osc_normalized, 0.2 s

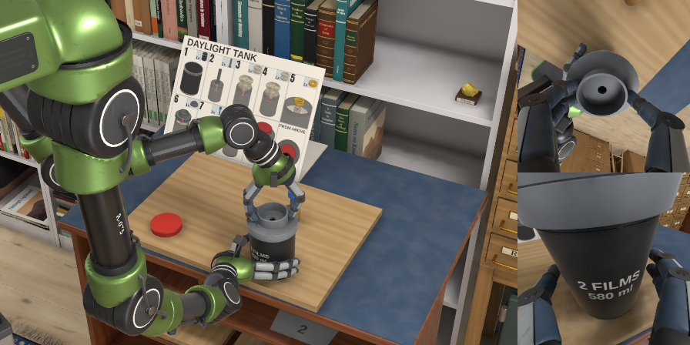R 561 -61 65, 98 5 -21, 5 -100 0, 124, tips 0 -71 145, 12 70 146, -12 70 147. L 568 -62 173, 0 0 -100, 75 -67 0, 60, tips 0 38 145, 12 -39 146, -12 -40 146. Camera -373 -1104 1313, 53 61 -59, 75 -66 -1

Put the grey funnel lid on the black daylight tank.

[0.000, 0.000, 0.000, 0.000, 0.000, 0.000, -0.80, 0.000, 0.037, 0.000, 0.000, -0.033, 0.001, 0.000, -0.030, 0.001, 0.000, 0.000, 0.000, 0.000, 0.000, 0.000, 0.29, 0.000, -0.090, -0.040, 0.000, 0.078, -0.021, 0.000, 0.072, -0.020]
